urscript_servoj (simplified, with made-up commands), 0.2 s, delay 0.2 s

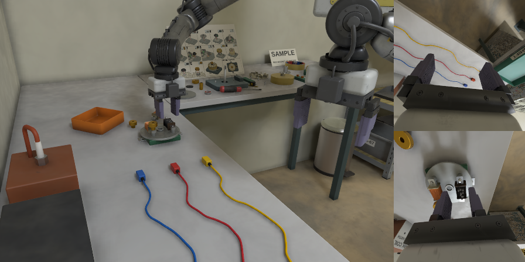R joints 12 65 -36 109 58 -78 -39, 380 -415 75, 0 0 -100, -95 31 0, 38. L joints 47 22 -60 109 54 -111 70, 444 67 190, 0 0 -100, 0 100 0, 94. Torso joints 439. Base. Camera 958 225 396, -68 -61 -41, -67 74 1
right: servoj([0.2074, 1.1314, -0.6353, 1.9059, 1.0190, -1.3655, -0.6739])
right: rq_move(153)
left: servoj([0.8209, 0.3849, -1.0402, 1.9087, 0.9479, -1.9294, 1.2179])
left: rq_move(0)
set_torso([0.439])
set_base([0.000, 0.000, 0.0000])

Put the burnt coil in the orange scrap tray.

right: servoj([0.1857, 1.0754, -0.6547, 1.8483, 0.9623, -1.3301, -0.6104])
set_base([0.000, 0.000, -0.0001])
